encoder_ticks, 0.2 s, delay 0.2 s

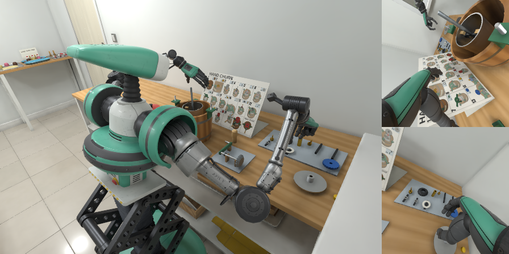R joints 17 58 31 113 61 -93 20, 483 -462 171, 3 12 -99, 97 -23 0, 38, tips 15 20 124, 23 73 125, 6 74 125, -10 40 66, -22 39 59. L joints 109 53 -79 86 114 -66 -71, 626 172 224, 45 -3 -89, 7 100 0, 96, tips 15 26 115, 21 -119 116, 4 -120 117, -13 -120 113, -27 -114 95. Torso joints 151. Base. Camera -268 -661 669, 60 61 -52, 68 -73 -9
2242,2714,2401,3337,2742,988,2274,38,15,20,124,23,73,125,6,74,125,-10,40,66,-22,39,59,3291,2648,1146,3032,3342,1303,1241,96,15,26,115,21,-119,116,4,-120,117,-13,-120,113,-27,-114,95,151,0,0,2048

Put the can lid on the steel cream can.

2150,2562,2557,3242,2686,1055,2230,38,14,20,124,23,73,125,6,73,125,-10,40,66,-21,39,59,3291,2648,1146,3032,3342,1302,1241,96,15,27,115,21,-119,116,4,-120,117,-13,-120,113,-28,-116,93,151,0,0,2048
